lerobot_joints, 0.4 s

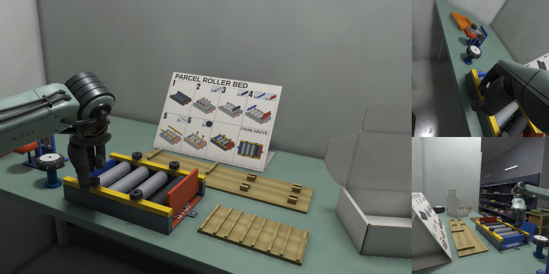R joints 14 -7 108 33 -84 -62, 460 29 904, -1 0 -100, 64 77 -1, 19, tips 20 27 149, 21 78 149, 8 53 89, -13 48 80. Torso joints 802. Camera 15 -529 1283, 82 46 -35, 51 -86 6
{"j1.pos": 13.5, "j2.pos": -7.3, "j3.pos": 107.8, "j4.pos": 32.6, "j5.pos": -83.7, "j6.pos": -62.3, "grip.pos": 17, "thumb_x.pos": 19.8, "thumb_y.pos": 27.3, "thumb_z.pos": 148.6, "index_x.pos": 21.2, "index_y.pos": 77.9, "index_z.pos": 148.7, "middle_x.pos": 8.1, "middle_y.pos": 52.9, "middle_z.pos": 89.0, "ring_x.pos": -13.3, "ring_y.pos": 48.4, "ring_z.pos": 79.7, "t1.pos": 802.3}

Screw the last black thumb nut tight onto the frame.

{"j1.pos": 13.1, "j2.pos": -7.1, "j3.pos": 107.6, "j4.pos": 32.6, "j5.pos": -83.1, "j6.pos": -61.9, "grip.pos": 24, "thumb_x.pos": 19.8, "thumb_y.pos": 27.2, "thumb_z.pos": 148.6, "index_x.pos": 17.1, "index_y.pos": 95.5, "index_z.pos": 150.6, "middle_x.pos": 8.0, "middle_y.pos": 52.9, "middle_z.pos": 89.1, "ring_x.pos": -13.3, "ring_y.pos": 48.4, "ring_z.pos": 79.8, "t1.pos": 802.3}
